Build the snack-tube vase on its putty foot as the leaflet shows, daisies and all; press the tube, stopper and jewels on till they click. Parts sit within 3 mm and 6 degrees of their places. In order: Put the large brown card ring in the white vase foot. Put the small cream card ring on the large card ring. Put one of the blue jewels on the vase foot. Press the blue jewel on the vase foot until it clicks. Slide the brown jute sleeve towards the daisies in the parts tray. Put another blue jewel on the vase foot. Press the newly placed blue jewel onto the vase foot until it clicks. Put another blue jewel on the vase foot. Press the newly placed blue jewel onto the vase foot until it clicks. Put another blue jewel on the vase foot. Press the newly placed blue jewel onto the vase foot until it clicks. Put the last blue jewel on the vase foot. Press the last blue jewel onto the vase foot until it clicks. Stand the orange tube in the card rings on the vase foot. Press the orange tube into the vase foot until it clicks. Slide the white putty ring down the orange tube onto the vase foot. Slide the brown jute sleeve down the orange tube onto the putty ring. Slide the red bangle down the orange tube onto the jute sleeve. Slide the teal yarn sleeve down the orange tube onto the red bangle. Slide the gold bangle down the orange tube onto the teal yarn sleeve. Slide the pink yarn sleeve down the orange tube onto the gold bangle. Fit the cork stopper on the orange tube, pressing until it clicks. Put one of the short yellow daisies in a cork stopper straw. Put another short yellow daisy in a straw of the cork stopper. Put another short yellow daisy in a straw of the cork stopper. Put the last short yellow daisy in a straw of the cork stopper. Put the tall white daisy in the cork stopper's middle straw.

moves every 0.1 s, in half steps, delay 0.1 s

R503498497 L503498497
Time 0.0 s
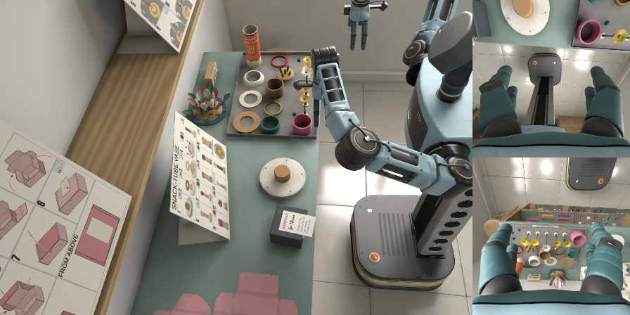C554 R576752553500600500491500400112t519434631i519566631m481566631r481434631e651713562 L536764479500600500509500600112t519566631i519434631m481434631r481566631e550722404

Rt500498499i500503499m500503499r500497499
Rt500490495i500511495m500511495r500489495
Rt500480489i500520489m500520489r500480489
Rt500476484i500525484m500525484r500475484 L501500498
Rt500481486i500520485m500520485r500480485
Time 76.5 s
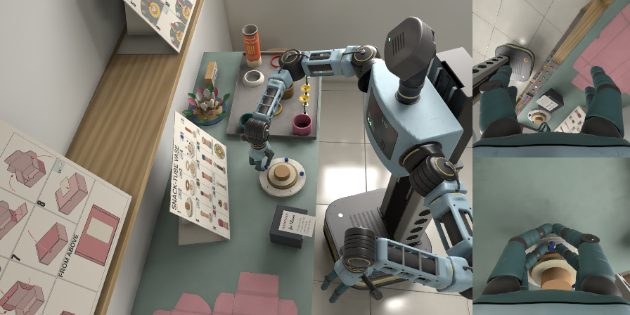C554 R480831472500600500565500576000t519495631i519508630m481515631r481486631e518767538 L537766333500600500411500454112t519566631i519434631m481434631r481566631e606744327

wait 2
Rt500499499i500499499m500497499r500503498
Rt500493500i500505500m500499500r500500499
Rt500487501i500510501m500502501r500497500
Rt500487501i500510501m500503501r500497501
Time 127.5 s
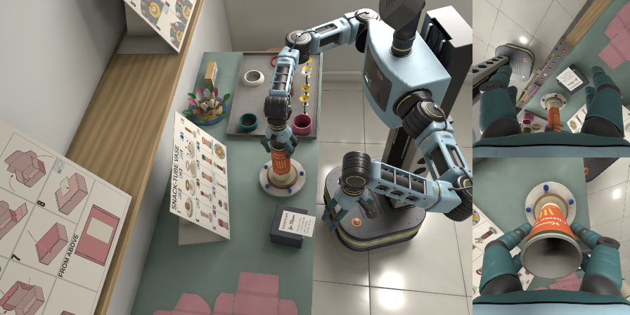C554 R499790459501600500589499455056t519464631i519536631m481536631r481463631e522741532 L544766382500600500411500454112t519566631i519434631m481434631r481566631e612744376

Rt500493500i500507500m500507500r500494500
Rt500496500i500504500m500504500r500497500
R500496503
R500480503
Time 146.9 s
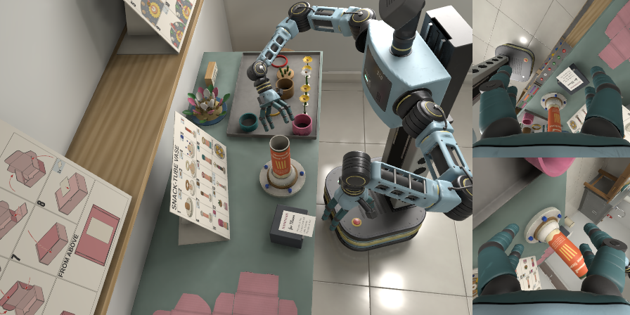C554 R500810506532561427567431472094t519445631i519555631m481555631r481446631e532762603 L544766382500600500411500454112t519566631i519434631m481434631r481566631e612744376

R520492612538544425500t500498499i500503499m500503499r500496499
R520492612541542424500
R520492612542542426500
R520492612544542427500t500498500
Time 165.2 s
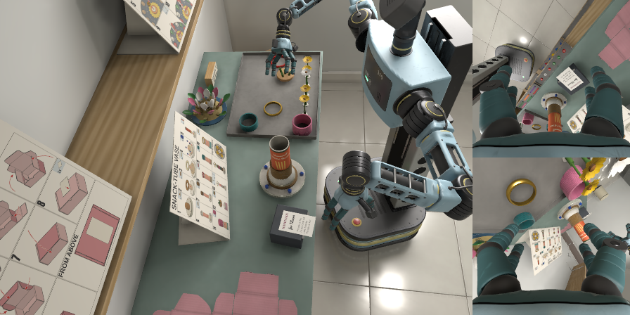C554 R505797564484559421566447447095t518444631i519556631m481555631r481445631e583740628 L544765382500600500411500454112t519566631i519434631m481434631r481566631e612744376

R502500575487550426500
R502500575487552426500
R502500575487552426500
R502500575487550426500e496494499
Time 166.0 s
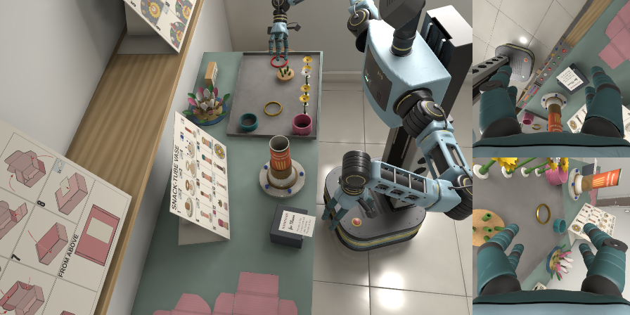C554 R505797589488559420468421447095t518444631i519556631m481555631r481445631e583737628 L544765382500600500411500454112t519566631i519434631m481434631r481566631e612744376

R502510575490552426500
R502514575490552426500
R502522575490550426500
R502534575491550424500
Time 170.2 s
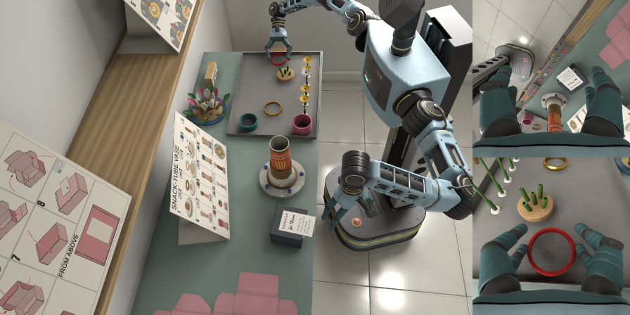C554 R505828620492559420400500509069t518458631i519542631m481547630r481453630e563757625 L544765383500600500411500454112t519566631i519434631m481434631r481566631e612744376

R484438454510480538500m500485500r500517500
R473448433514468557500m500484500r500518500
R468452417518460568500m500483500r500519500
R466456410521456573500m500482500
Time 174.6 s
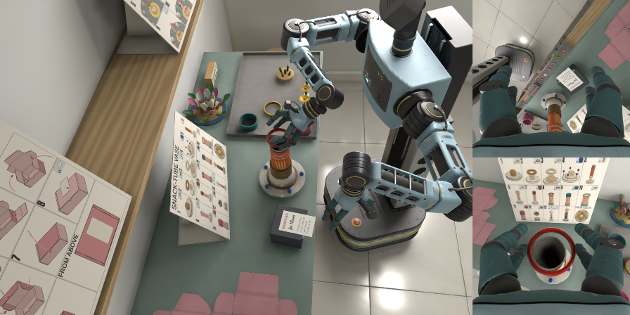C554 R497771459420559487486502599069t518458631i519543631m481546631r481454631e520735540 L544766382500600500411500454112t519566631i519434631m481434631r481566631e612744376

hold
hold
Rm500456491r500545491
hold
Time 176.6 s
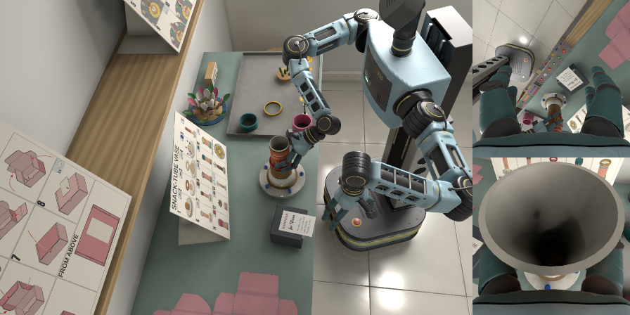C554 R497804458420559487484500599069t518458631i519543631m481546631r481454631e520750535 L544766382500600500411500454112t519566631i519434631m481434631r481566631e612744376

hold
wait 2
Rt500493500i500507500m500461494r500539494
Rt500481500i500519500m500472502r500528502
Rt500480500i500521500m500479506r500522506
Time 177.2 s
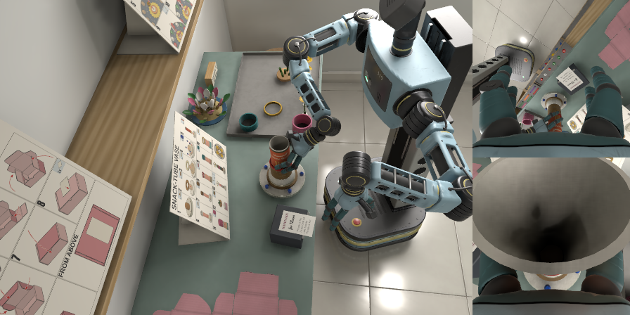C554 R497804458420559487484500599075t518454631i519545631m481546631r481453631e520750535 L544766382500600500411500454112t519566631i519434631m481434631r481566631e612744376

Rt500485500m500482507r500519507
Rm500486505r500516505
Rm500489503r500512503
Rm500492502r500508502
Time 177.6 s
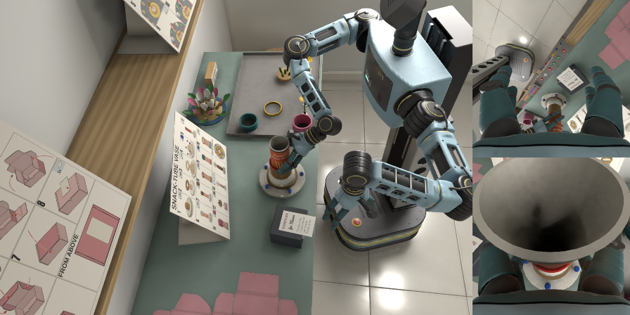C554 R498804458420559487484500599112t518436631i519564631m481547637r481453637e520750535 L544765382500600500411500454112t519566631i519434631m481434631r481566631e612744376

Rm500495501r500505501
R497502503500500500500m500498500r500501500
Rm500501499r500498499
Rm500504498r500495498
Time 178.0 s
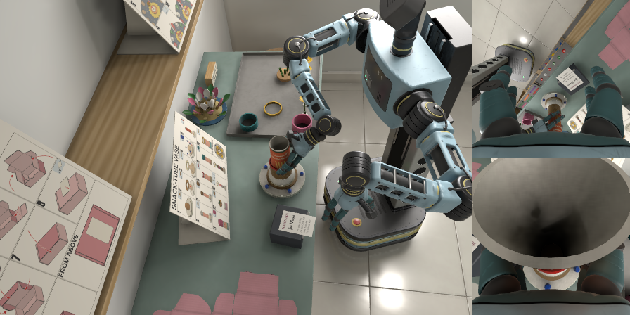C554 R497804458420559487484500599112t518435631i519565631m481549637r481452637e520750535 L544766382500600500411500454112t519566631i519434631m481434631r481566631e612744376

Rm500507498r500493497
Rm500511496r500489496
R513490503m500512496r500488496
R532476506
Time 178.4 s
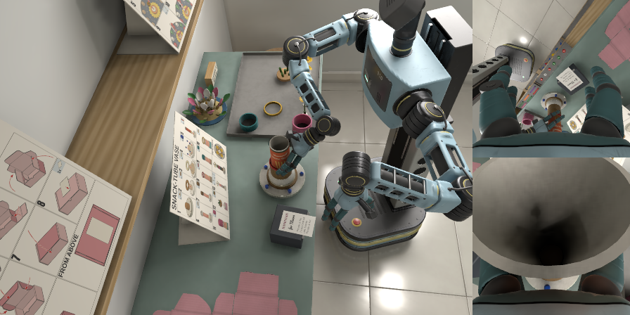C554 R497804458420559487484500599112t518435631i519565631m481555635r481445635e520750536 L544766382500600500411500454112t519566631i519434631m481434631r481566631e612744376

R553460511m500506498r500494498
R569448514e507454485
R575444514m500502499e509448484
R571448513e514442478
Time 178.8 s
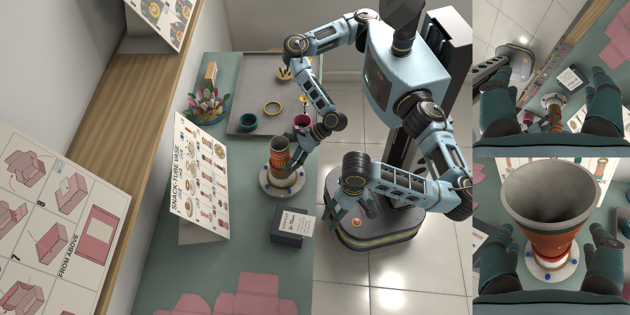C554 R504799459421559486483500599112t518435631i519565631m481564632r481436632e520747535 L544766382500600500411500454112t519566631i519434631m481434631r481566631e612744376

R553460511e514452480
R530476508
hold
R505496504
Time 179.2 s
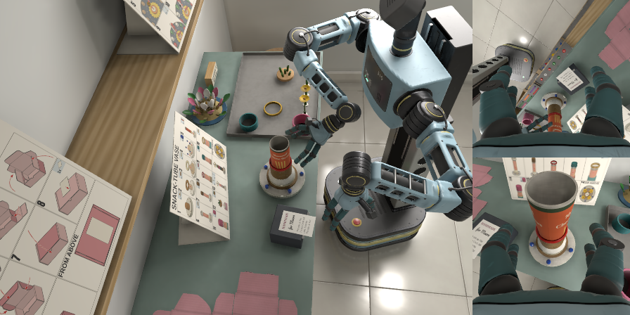C554 R513792460420559487483500599112t518435631i519565631m481565631r481436632e522738532 L544766382500600500411500454112t519566631i519434631m481434631r481566631e612744376

hold
hold
hold
hold
R500496503 L500496503
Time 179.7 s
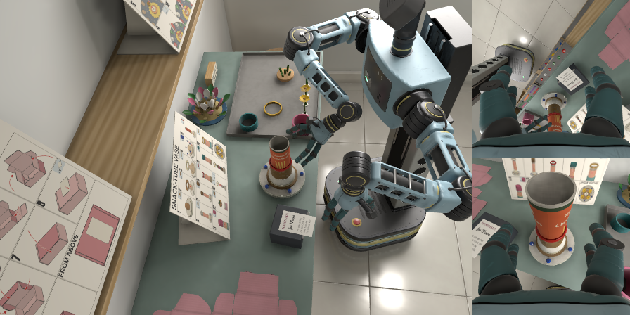C554 R514792461420559487484500599112t518435631i519565631m481565631r481436632e522738532 L544766382500600500411500454112t519566631i519434631m481434631r481566631e612744376

R500490503e500492500 L500490503e500490500
R502480501e500482500 L503480503e500480500
R502468501e501470498 L503468503e500468500
R503458503e501458498 L503456503e500458500
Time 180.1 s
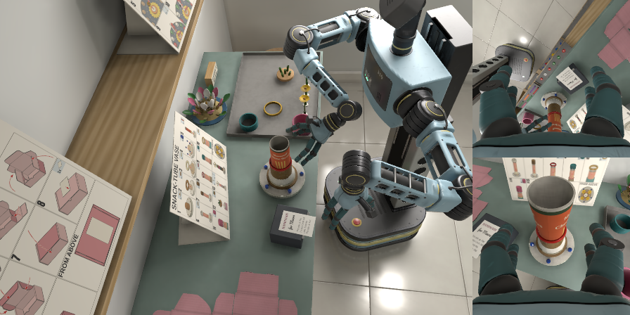C554 R514790460420559487484500599112t518435631i519565631m481565631r481436632e522736532 L544764382500600500411500454112t519566631i519434631m481434631r481566631e612742376

R503446503e500450500 L503444503e497450500
R502436504e500444500 L502436504e494444500
R500436503e500442500 L502436504e496442499
R500438503e500442500 L500438503e497442500
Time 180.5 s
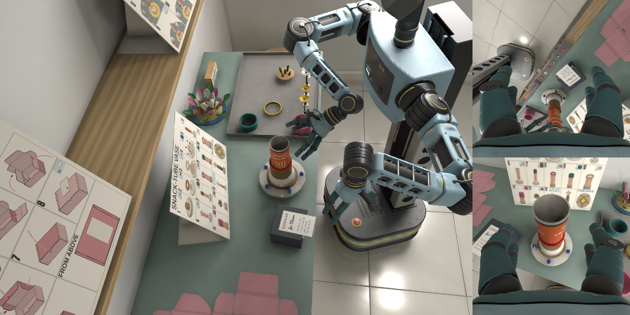C554 R514781461420559487484500599112t518435631i519565631m481565631r481436632e522729532 L544754382500600500411500454112t519566631i519434631m481434631r481566631e612735376

R502442501e501444498 L502440501e497442500
R503444503e501446498 L502442501e497444500
R503446503e501448498 L503446503e500448500
R503448503e500450500 L502448504e500450500
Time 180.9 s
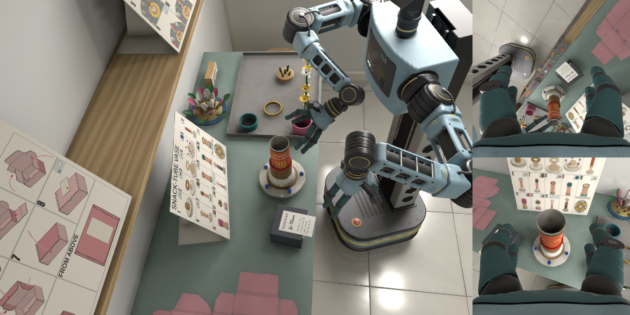C554 R514771460420559487484500599112t518435631i519565631m481565631r481436632e522719532 L544745382500600500411500454112t519566631i519434631m481434631r481566631e612725376

R500450503e500452500 L502450504e500450500
R500450503e500452500 L502450504e500450500
R500452503e500452500 L502450504e500450500
R503452503e501452498 L503450503e500452500
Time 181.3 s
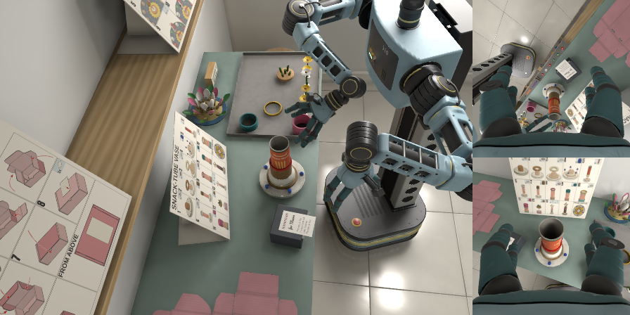C554 R514763460420559487484500599112t518435631i519565631m481565631r481436632e522710533 L544736382500600500411500454112t519566631i519434631m481434631r481566631e612717376

R503454503e501454498 L503454503e500454500
R503454503e501456498 L502454501e498456499
R502456504e500458500 L500456503e498458499
R500456503e500458500 L500454503e497456500
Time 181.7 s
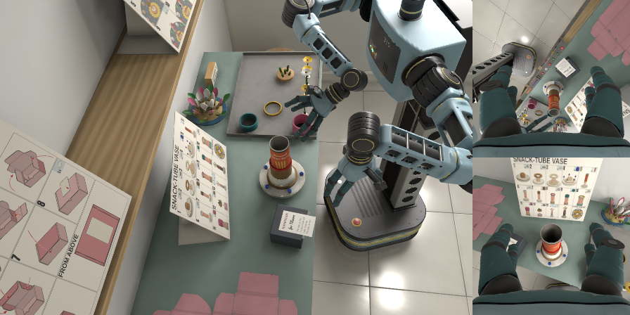C554 R514755460420559487484500599112t518435631i519565631m481565631r481436632e522703532 L544729382500600500411500454112t519566631i519434631m481434631r481566631e612709376

R500454503e500458500 L502454504e498456499
R502454501e500456497 L503454503e500456500
R503454503e500456497 L503454503e500454500
R503452503e500452497 L503450503e500452500
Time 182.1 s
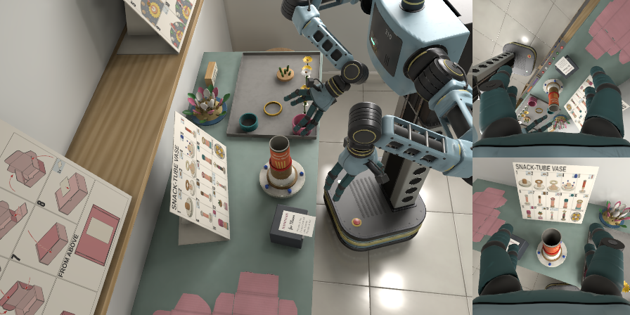C554 R514747460420559487484500599112t518435631i519565631m481565631r481436632e522695533 L544721382500600500411500454112t519566631i519434631m481434631r481566631e612701376

R503448503e500450500 L502448504e498448499
R502446504e500448500 L502446504e498446499
R502444504e500446500 L502444504e500446500
R502446504e501446498 L502444504e500446500
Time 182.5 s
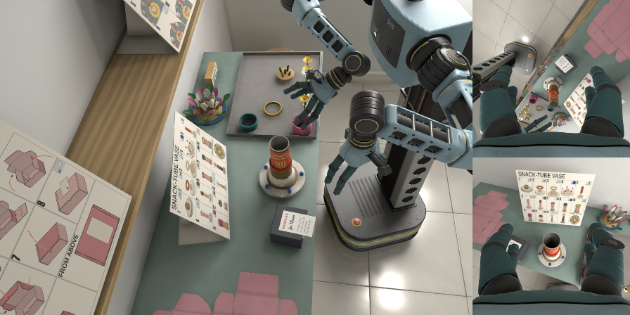C554 R514739460420559487484500599112t518435631i519565631m481565631r481436632e522687532 L544713382500600500411500454112t519566631i519434631m481434631r481566631e612693376

R502450501e500450497 L503450503e500448500
R502460501e501454496 L503460503e503450500
R503472503e500466497 L503472503e503464500
R502484504 L503482503
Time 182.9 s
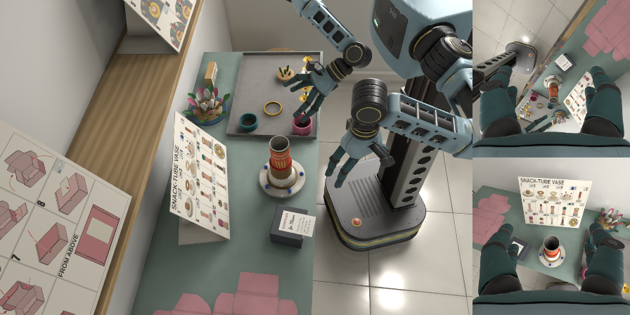C554 R514731460420559487484500599112t518435631i519565631m481565631r481436632e522678532 L544705382500600500411500454112t519566631i519434631m481434631r481566631e612684376

R502492504
hold
hold
hold
L502498504 B501502500
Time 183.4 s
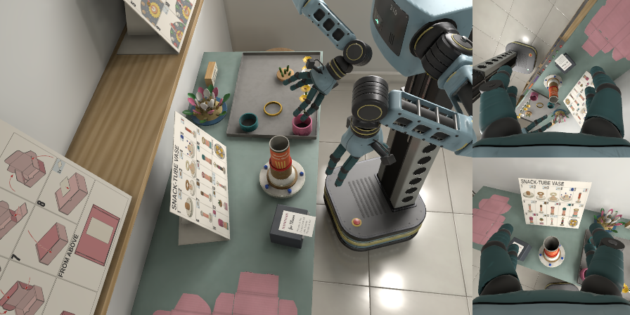C554 R514730460420559487484500599112t518435631i519565631m481565631r481436632e522676532 L544704382500600500411500454112t519566631i519434631m481434631r481566631e612682376

B503510500
B507521500
B511532500
L500504487 B515540500
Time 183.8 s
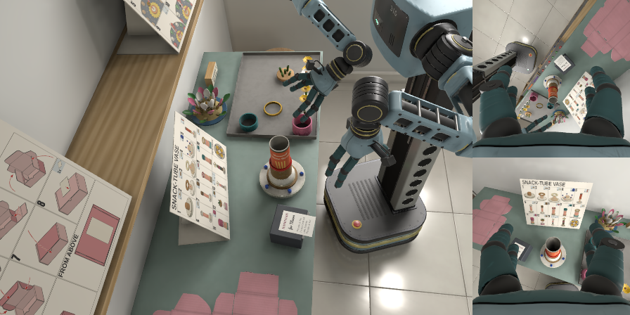C554 R513730458420559487484500599112t518435631i519565631m481565631r481436632e522676527 L543703379500600499411500454112t519566631i519434631m481434631r481566631e612682371

B516546500
B516547500
B516545500
B514540500
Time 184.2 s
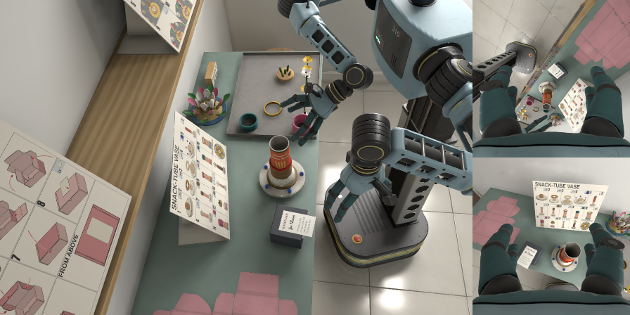C554 R510730435421559487484499599112t518435631i519565631m481565631r481436632e519676507 L540704356500600500411501454112t519566631i519434631m481434631r481566631e609682351

B511532500
B508522500
B504510500
hold
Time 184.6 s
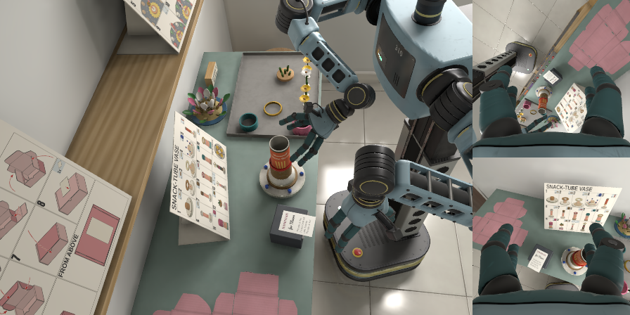C554 R508730420420559487484500599112t518435631i519565631m481565631r481436632e516676493 L538704341500600500411500454112t519566631i519434631m481434631r481566631e607682336

hold
hold
hold
hold
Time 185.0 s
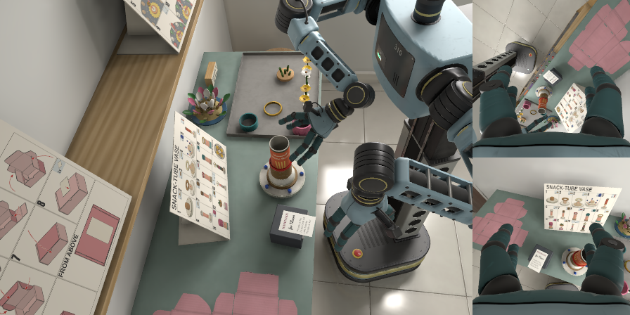C554 R508730422420559487484500599112t518435631i519565631m481565631r481436632e516676492 L538703343500600500411500454112t519566631i519434631m481434631r481566631e607682336

hold
hold
hold
hold
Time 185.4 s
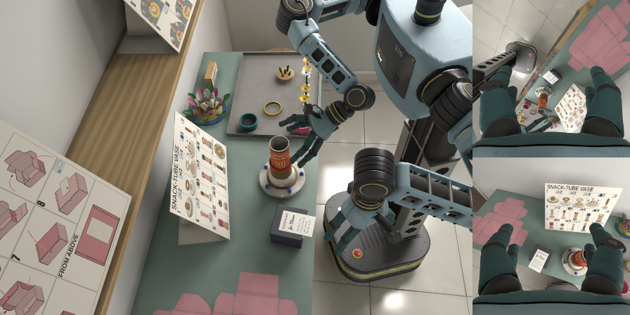C554 R508730420420559487484500599112t518435631i519565631m481565631r481436632e516676492 L538704341500600500411500454112t519566631i519434631m481434631r481566631e607682336

hold
hold
hold
R494518526500506497500t500509500i500490500m500490500r500508500
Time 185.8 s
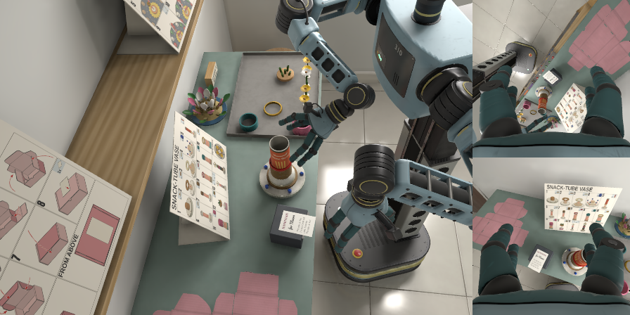C554 R508730421420559487484500599112t518435631i519565631m481565631r481436632e516676492 L538704342500600500411500454112t519566631i519434631m481434631r481566631e607682336

R482536555500512494500t500504501i500493502m500493502r500506502
R470556585498520493500t500517503i500473504m500473504r500526504
R464568601499524492500t500503499i500497499m500497499r500502499
R462576609499526492500t500501498i500501498m500501498
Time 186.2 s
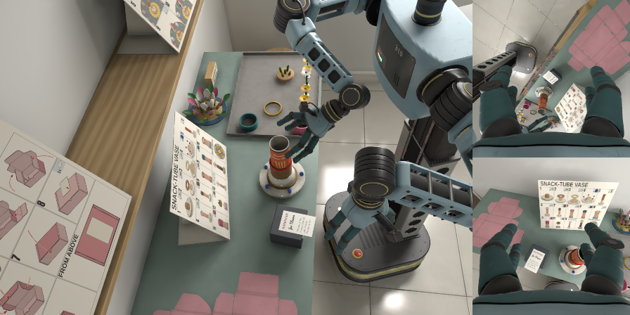C554 R505735427421561491489500599096t518443633i519555633m481555633r481444634e514678497 L538704342500600500411500454112t519566631i519434631m481434631r481566631e607682336

R461580611499528492500t500497498i500507497m500507497r500493497
R461580611501528493500t500502500i500498500m500498500r500501500
R461580611501530493500t500518501i500473500m500473500r500526501
R462580612500530494500t500500499i500501499m500500499r500501499
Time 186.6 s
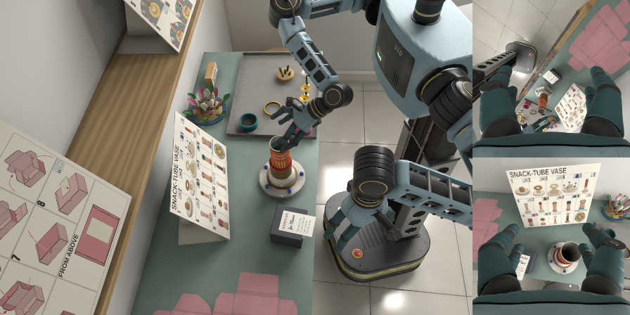C554 R498748445424565502504501600092t518445631i519554632m481554632r481445632e511683508 L538704342500600500411500454112t519566631i519434631m481434631r481566631e607682336

R462580612501530496500t500496499
R461580614501528496500
R459580612503528497500
R459580612501528498500i500503500
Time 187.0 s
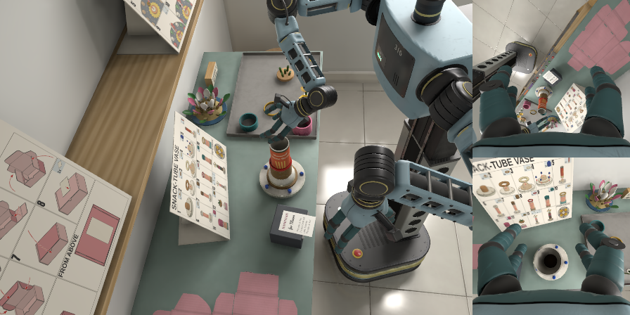C554 R491762464427567515521501598089t518447631i519552631m481551631r481448632e510689520 L538704342500600500411500454112t519566631i519434631m481434631r481566631e607682336

R461580611503530500500m500502500
R461580611502528501500
R461580611502528501500
R461580614503528503500
